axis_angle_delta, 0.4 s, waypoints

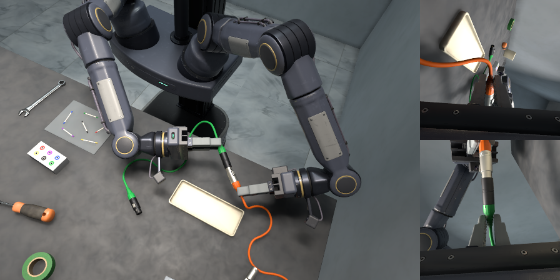R 375 382 111, -55 84 3, -15 -6 -99, 12. L 445 500 94, 52 -79 -33, 39 -13 91, 12. Camera 725 519 721, -49 -22 -85, -51 86 8

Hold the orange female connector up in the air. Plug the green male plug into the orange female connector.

right position: 0.5 0.7 -0.1; rotation: -0.06 -0.32 -0.95 0.3; gripper: 0.0
left position: -0.5 -0.7 0.2; rotation: 0.21 0.00 -0.98 0.3; gripper: 0.0
